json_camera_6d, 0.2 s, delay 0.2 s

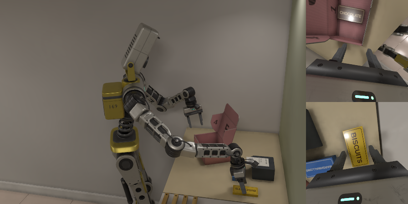R 455 421 1647, 31 90 31, -26 40 -88, 69. L 267 139 2051, 24 94 24, -97 25 -2, 60. Base. Camera 1897, -6 -92 -39
{"right": {"position": [0.455, 0.421, 1.647], "rotation": [0.914, -0.188, -0.359, -0.263, 0.398, -0.879], "gripper": 0.069}, "left": {"position": [0.267, 0.139, 2.051], "rotation": [0.074, 0.225, -0.972, -0.968, 0.251, -0.015], "gripper": 0.060}, "base": [0.000, 0.000, 0.000]}

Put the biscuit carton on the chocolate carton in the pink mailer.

{"right": {"position": [0.457, 0.436, 1.653], "rotation": [0.911, -0.197, -0.362, -0.264, 0.396, -0.880], "gripper": 0.063}, "left": {"position": [0.267, 0.140, 2.051], "rotation": [0.074, 0.225, -0.972, -0.968, 0.251, -0.015], "gripper": 0.060}, "base": [0.000, 0.000, 0.000]}
